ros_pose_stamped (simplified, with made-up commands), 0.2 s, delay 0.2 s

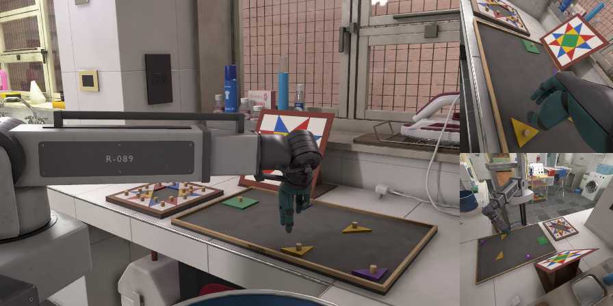R 495 -367 930, 1 1 -100, 91 41 1, 22, tips 15 29 122, 24 66 123, 6 66 123, -8 32 78, -18 32 70. Base. Camera -388 -659 1307, 87 44 -21, 44 -90 -3
pose: {position: {x: 0.4947, y: -0.3669, z: 0.9304}, orientation: {x: 0.542, y: 0.841, z: 0.005, w: 0.002}}
gripper: {position: 0.0217}
thumb: {thumb_x: 0.0146, thumb_y: 0.0294, thumb_z: 0.1223}
index: {index_x: 0.0236, index_y: 0.0662, index_z: 0.1227}
middle: {middle_x: 0.0059, middle_y: 0.0660, middle_z: 0.1230}
ring: {ring_x: -0.0083, ring_y: 0.0318, ring_z: 0.0778}
little: {little_x: -0.0182, little_y: 0.0321, little_z: 0.0704}
base: {forward: 0.0000, left: 0.0000, turn_left: 0.000}

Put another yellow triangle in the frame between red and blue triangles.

pose: {position: {x: 0.4680, y: -0.4039, z: 0.9153}, orientation: {x: 0.538, y: 0.843, z: -0.002, w: -0.001}}
gripper: {position: 0.0214}
thumb: {thumb_x: 0.0147, thumb_y: 0.0293, thumb_z: 0.1223}
index: {index_x: 0.0236, index_y: 0.0656, index_z: 0.1227}
middle: {middle_x: 0.0058, middle_y: 0.0661, middle_z: 0.1230}
ring: {ring_x: -0.0083, ring_y: 0.0316, ring_z: 0.0769}
little: {little_x: -0.0179, little_y: 0.0325, little_z: 0.0700}
